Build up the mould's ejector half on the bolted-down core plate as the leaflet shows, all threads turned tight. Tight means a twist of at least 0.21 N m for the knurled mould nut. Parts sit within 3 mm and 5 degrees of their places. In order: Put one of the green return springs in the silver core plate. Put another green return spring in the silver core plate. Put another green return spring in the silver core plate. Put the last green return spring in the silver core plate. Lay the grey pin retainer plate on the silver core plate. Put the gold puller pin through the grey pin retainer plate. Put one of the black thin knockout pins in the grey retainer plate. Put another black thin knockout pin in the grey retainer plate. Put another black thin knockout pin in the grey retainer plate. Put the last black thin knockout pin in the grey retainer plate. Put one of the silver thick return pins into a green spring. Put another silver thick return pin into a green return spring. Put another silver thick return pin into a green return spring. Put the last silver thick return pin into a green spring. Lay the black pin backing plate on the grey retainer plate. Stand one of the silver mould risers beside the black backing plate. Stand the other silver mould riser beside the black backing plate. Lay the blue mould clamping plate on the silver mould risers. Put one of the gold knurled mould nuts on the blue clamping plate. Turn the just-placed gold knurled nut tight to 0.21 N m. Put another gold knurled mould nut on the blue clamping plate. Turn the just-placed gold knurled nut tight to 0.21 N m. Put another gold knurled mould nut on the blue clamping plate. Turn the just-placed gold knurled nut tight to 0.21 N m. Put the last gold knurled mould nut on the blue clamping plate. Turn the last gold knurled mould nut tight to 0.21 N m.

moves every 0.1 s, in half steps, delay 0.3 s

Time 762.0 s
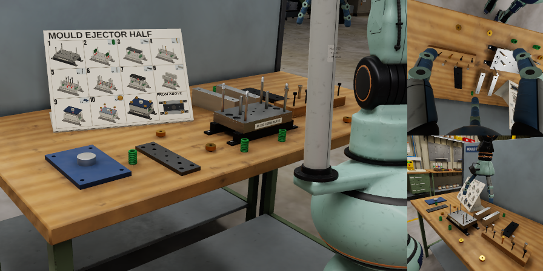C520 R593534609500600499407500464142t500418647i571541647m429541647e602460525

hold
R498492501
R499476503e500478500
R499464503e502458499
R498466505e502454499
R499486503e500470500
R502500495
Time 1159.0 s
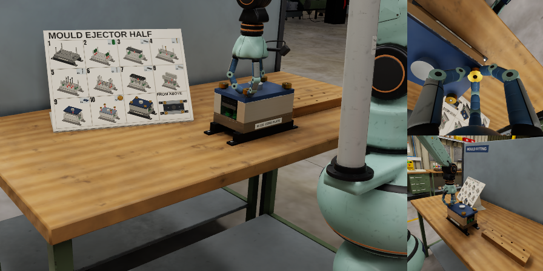C520 R536575563501600498425500433020t500482644i516509644m485509644e588455525

R500500500499608498500
R499502498499608498500
R500502500500610500500
R500500500502610499500t499522487i469487478m532481473
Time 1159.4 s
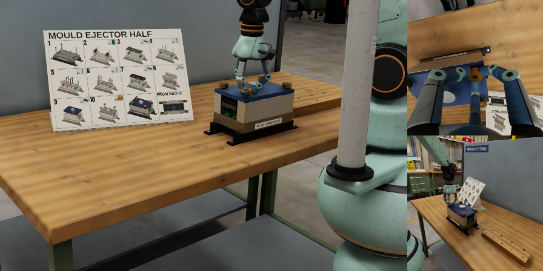C520 R536575563501600499401501513020t500482644i516509644m485509644e588455525

R499502498502610499500t499522487m533481472
R497502499500612500500
R500500500500612500500t499522488m532481474
R500502500500612500500
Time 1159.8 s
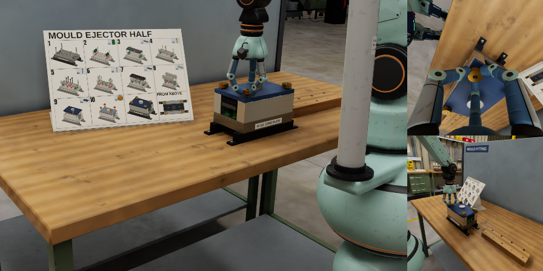C520 R536575563501600499442501582020t500482644i516509644m485509644e588455525

R500502500500612500500t499522488m533480472
R500502500500612500500
R500502500500608500500
R500502500500612500500
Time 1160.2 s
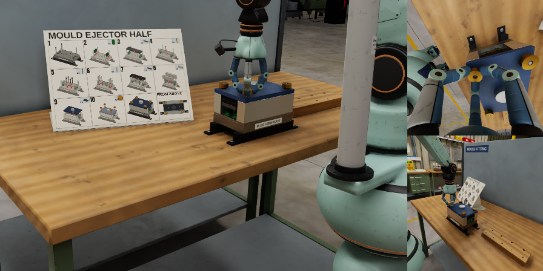C520 R535575563501600499522501598020t500482644i515509644m484509644e588455525

R500502500501612497500
R500502500501612497500
R499502498500608500500
R500502500500604500500
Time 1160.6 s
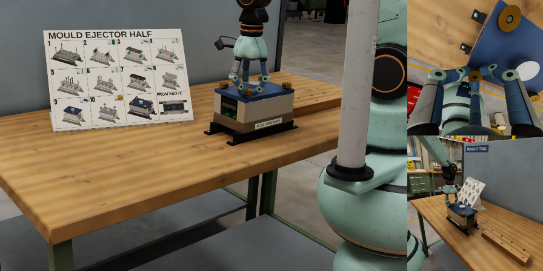C520 R535575563500600499587500549020t500482644i515509644m484509644e588455525

R500502500500566500500
hold
hold
hold
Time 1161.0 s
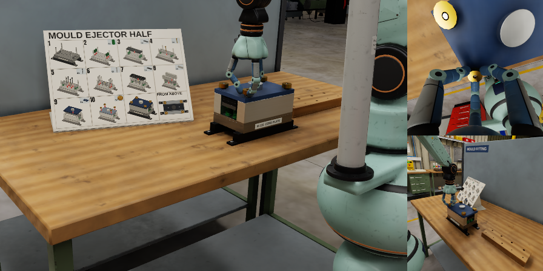C520 R536575563501600498595499469020t500482644i515509644m484509644e587455526

Rt499512494i483493491m519489488
Rt500499500i499500500m501500500
Rt500498500i502501500m498501500
Rt500496500i503502500m497502500
Rt500494501i505503501m495503501
Rt500491502i507504502m493504502
Rt500494502
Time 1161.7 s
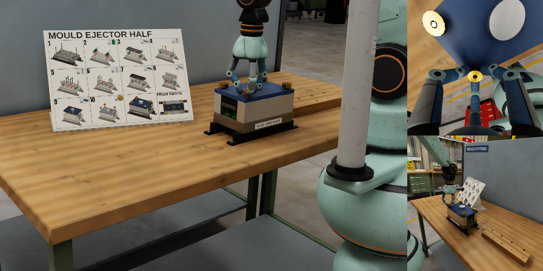C520 R536575563501600499592499460023t500480645i517510644m483510644e588455525

Rt500496501
R499498498500474500500i502501501m498501501
R499494498500426500500
R501494497500394500500
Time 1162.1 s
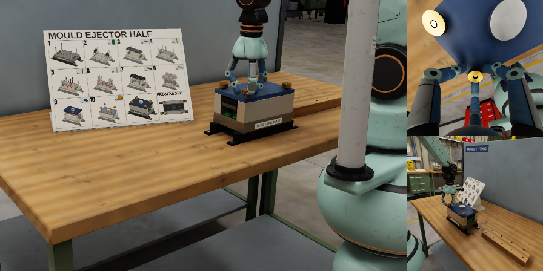C520 R535575563501600498592499461038t500472646i523513646m477513646e587455526

R502498499500382500500
R502500499498382501500
R500500500498384501500
R501500502499382503500
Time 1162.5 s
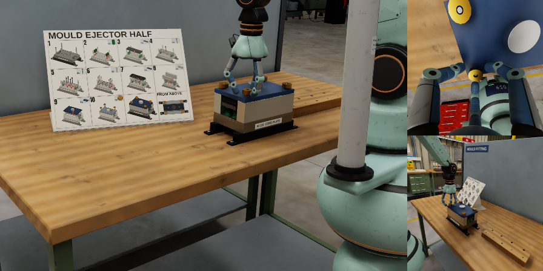C520 R536574563501600499600499507042t500471646i525514647m475515646e588455525

R501500502499382503500
R501500502500380500500
R501500502500380500500
R501500502500384500500
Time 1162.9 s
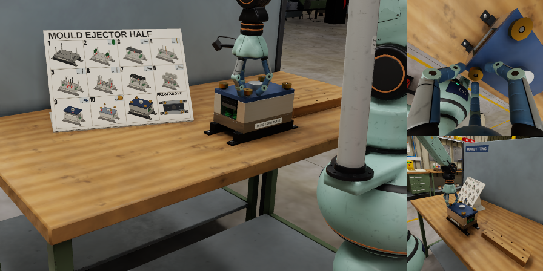C520 R536574563501600499557501582042t500471646i525514647m475515647e588455525

R501500502498382501500
R498500501498380501500
R498500501500384500500
R498500501500384500500
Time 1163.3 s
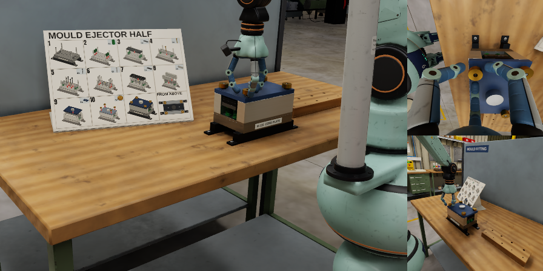C520 R536574563501600499472501596042t500471646i525514647m475515647e588455525

R498500501500382500500
R498500501498380501500
R498500501498382501500
R498500501500382500500
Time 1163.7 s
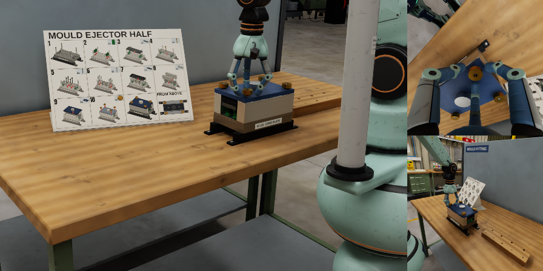C520 R536574563501600499407501538042t500471646i525514647m475515647e588455525

R499500498501382502500
R499500498498384501500
R499500498500384500500
R499500498501384502500
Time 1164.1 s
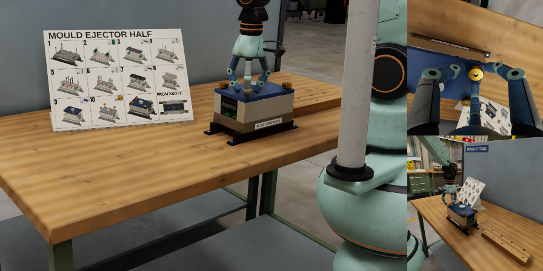C520 R535574564501600499413500450042t500471646i525514647m475515647e588455525

R499500498498382501500
R499500498500382500500
R500500500501382502500
R502500499498410501500
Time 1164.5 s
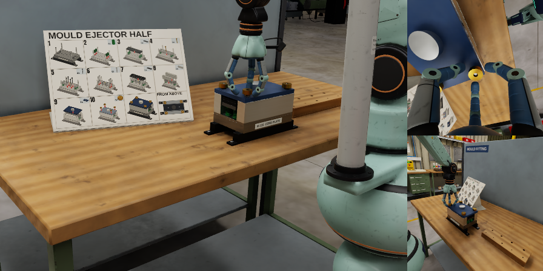C520 R535574563501600499484499401042t500471646i525514647m475515647e588455525

R502500499500458500500
R500500500500490500500
hold
hold
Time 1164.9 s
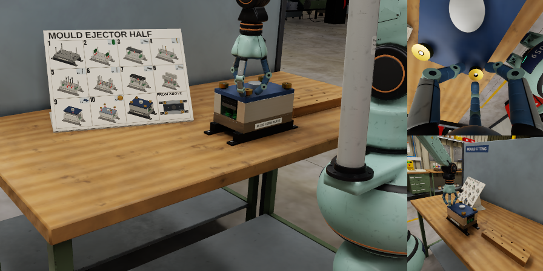C520 R535574563501600498562498421042t500471646i525514647m475515647e588455525

Rt500511500i490494500m510494500
hold
Rt500503499i496498498m504498498
Rt500512495i483491492m516491492
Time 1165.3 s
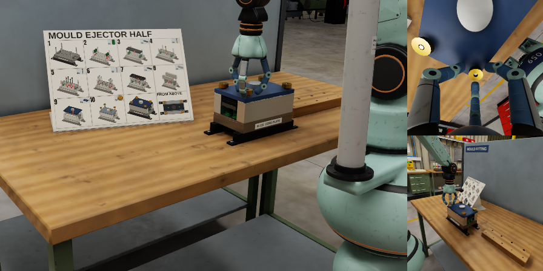C520 R535574563501600498565498424042t500471646i525514647m475515647e588455525

Rt500516492i478487487m521488488
Rt500519491i475486485m523487486
Rt500518491i474485483m524487485
Rm523488485
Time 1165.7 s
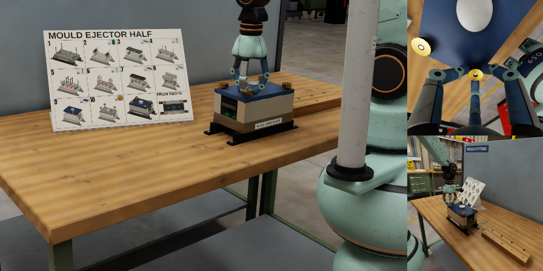C520 R535574563501600498565498424024t500480645i518510646m483509645e588455525

R498500501500526500500
R498500501502574499500t500517491i475485484m522489486
R499500503502606499500
R499500503500616500500t500518490i473485482m524487484
R499500503500620500500t500521489i470483479m526486482
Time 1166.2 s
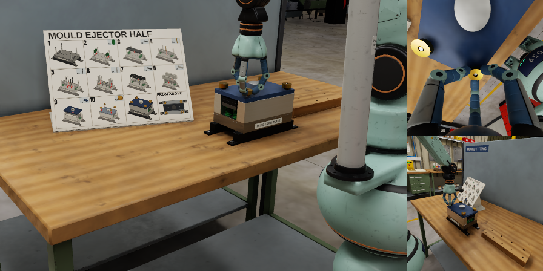C520 R535575563501600498559498419020t500482645i517510646m485508645e588455525

R499500503500616500500t500523487i467482476m529484479
R500500504502620499500t500523486i467481475m529484478
R502500503502620499500i467482475
R501500502500618500500t500522487i468482476m528485479
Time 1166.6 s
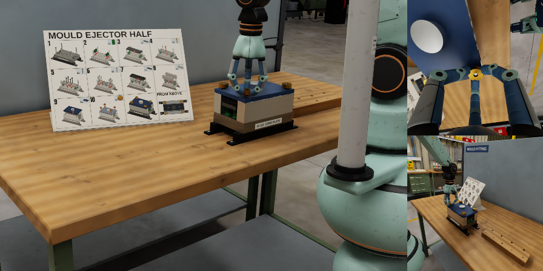C520 R535575563501600499479499402020t500482645i517509646m486508645e588455525

R502500503500618500500
R503500501500618500500
R503500501500618500500
R503500501499616498500i467483475
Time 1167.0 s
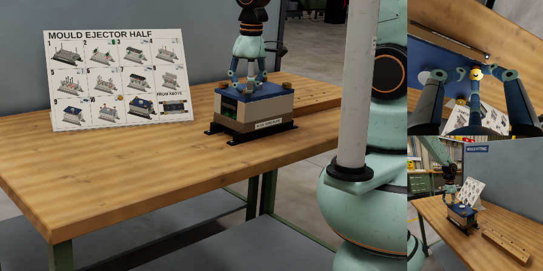C520 R535575564501600499410500456019t500483645i517509646m486508644e588455525

R503500501501620497500
R502500499502620499500
R502500499500616500500
R502500499500618500500
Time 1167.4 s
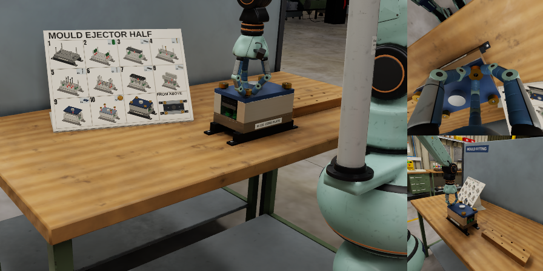C520 R536575564501600499409501542019t500483645i518509646m486508644e588455525

R502500499502620499500
R500500500502620499500
R499500498500616500500
R499500498500616500500
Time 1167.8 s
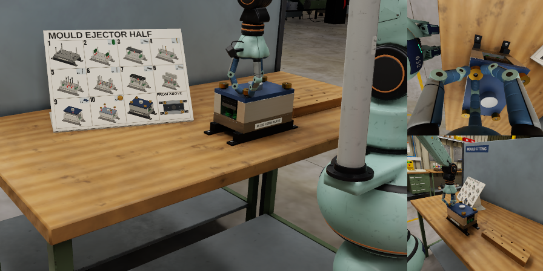C520 R536575563501600499476501597019t500482645i517509646m486508644e588455525

R500500500499616498500
R497500499499618498500
R497500499500620500500
R498500501502620499500t501523487i466482475m529486479
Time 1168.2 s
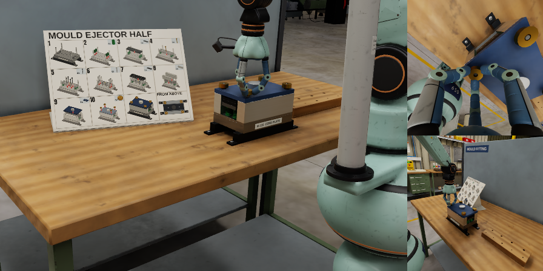C520 R536575563500600499562500579019t500482645i517509645m486508644e588455525

R498500501501618497500
R498500501500592500500
R500500500500542500500
R500500500500510500500i467483476
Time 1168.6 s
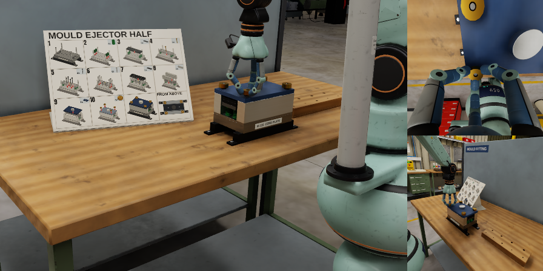C520 R536575563501600499600499501019t500482645i517509645m486508644e588455525

hold
hold
Rt500512494i482490490m516492491
Rt500501500i499500500m501500500
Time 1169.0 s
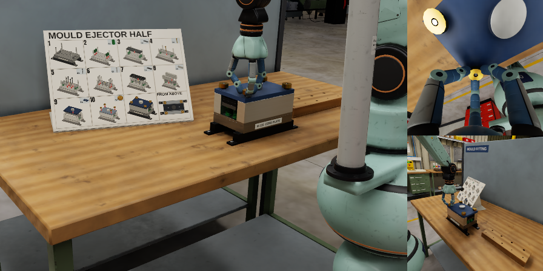C520 R535575563501600499592499461020t500482645i517510646m486508645e588455525

Rt500498500i502501500m498501500
Rt500496500i503502500m497502500
Rt500494500i504503500m494503500
Rt500492501i505503500m492504501
Rt500495501i503502500m494503501
Rm497502501
R501498502500474500500i501500501m499501501
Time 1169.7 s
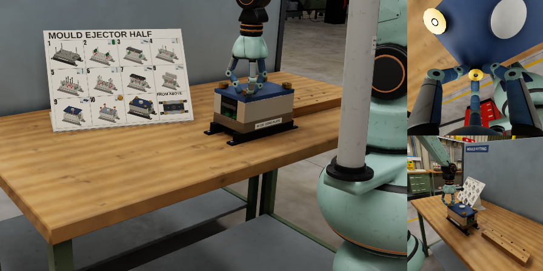C520 R535575563501600499592499461030t500477645i521512646m481511645e588455525

R501498502500426500500
R501500502500394500500
R503500501498386501500t500499500
R503500501498382501500
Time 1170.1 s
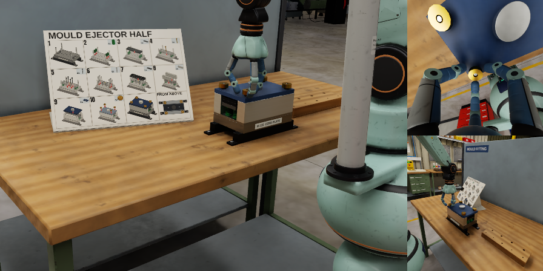C520 R535575563501600499597499476038t500473646i524514646m477514646e588455525

R501500502500380500500
R501500502500380500500
R500500500498384501500
R500500500498384501500
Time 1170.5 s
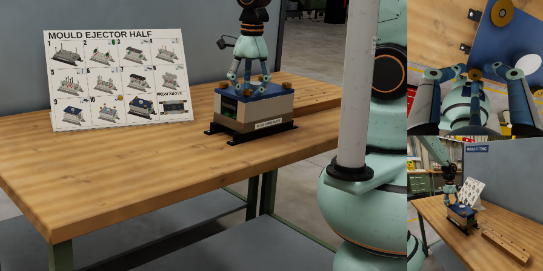C520 R536575563501600499581500559039t500472646i524514647m476514647e588455525

R501500502498380501500
R501500502498380501500
R499500503501384502500
R499500503501382502500
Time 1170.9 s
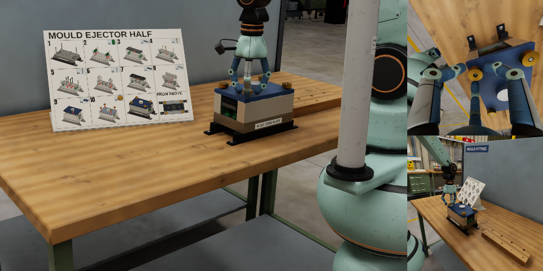C520 R536575563501600499504501600039t500472646i524513647m476514647e588455525

R498500501500382500500
R498502501500384500500
R498500501500382500500
R500500500500382500500
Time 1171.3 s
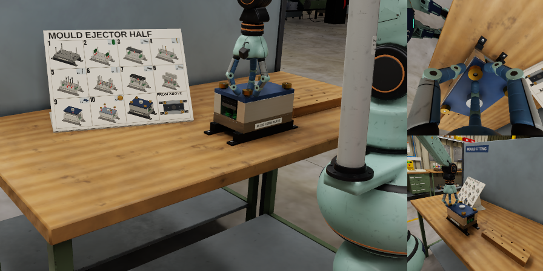C520 R536575564501600499425501566039t500472646i524513647m476514647e588455525

R499500498500380500500
R497500499500380500500
R497500499500384500500
R500500500500382500500
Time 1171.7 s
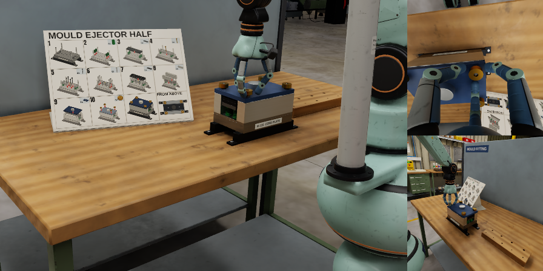C520 R536575564501600499402500481039t500472646i524513647m476514647e588455525

R500500500500384500500
R499500498500384500500
R499500498500382500500
R499500498498380501500
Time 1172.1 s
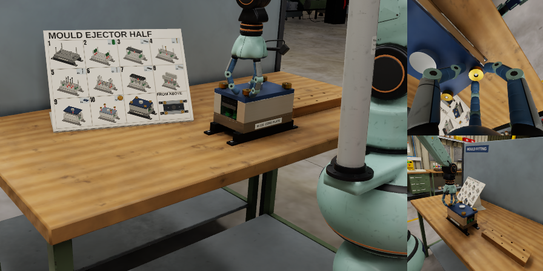C520 R535575564501600499453500412039t500472646i524513647m476514647e588455525

R501500497498380501500
R502500499500410500500
R500500500500456500500
hold
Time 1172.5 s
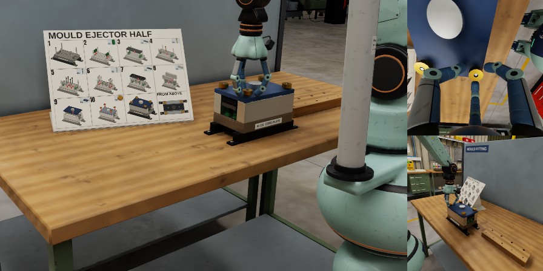C520 R535575563501600498539498408039t500472646i524513647m476514647e587455526

hold
Rt500505501i495497500m504497500
Rt500510501
Ri495497500m504497500
Ri494497500m505498500
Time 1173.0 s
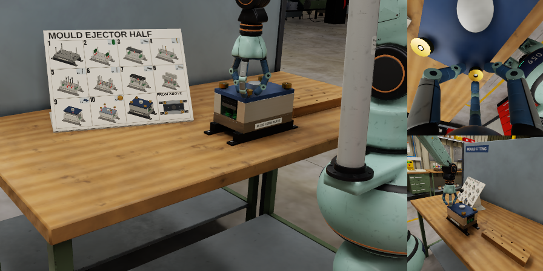C520 R535575563501600498565498424039t500472646i524513647m476514647e587455526

Rm505498500
Rt500505498i495497498m504498499
Rt500510495i490494494m508495495
R500500500t500511495i488493493m509494494
